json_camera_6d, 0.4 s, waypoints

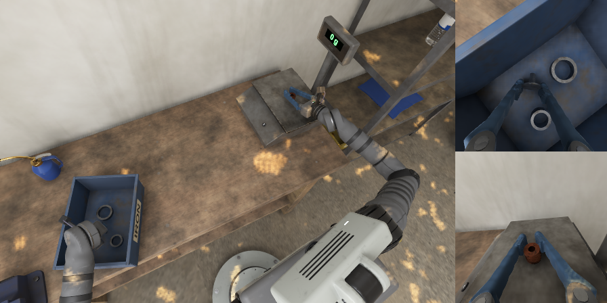R 279 -269 1205, -56 -58 59, 82 -49 29, 18. L -483 311 988, -28 25 93, 66 -65 38, 35. Camera 1057, 3 -48 -88
{"right": {"position": [0.279, -0.269, 1.205], "rotation": [-0.119, -0.650, -0.750, 0.821, -0.490, 0.294], "gripper": 0.018}, "left": {"position": [-0.483, 0.311, 0.988], "rotation": [-0.694, -0.719, -0.014, 0.662, -0.647, 0.379], "gripper": 0.035}}

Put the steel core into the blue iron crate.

{"right": {"position": [0.279, -0.268, 1.205], "rotation": [-0.119, -0.650, -0.750, 0.820, -0.490, 0.295], "gripper": 0.058}, "left": {"position": [-0.483, 0.311, 0.988], "rotation": [-0.695, -0.719, -0.014, 0.662, -0.647, 0.379], "gripper": 0.064}}
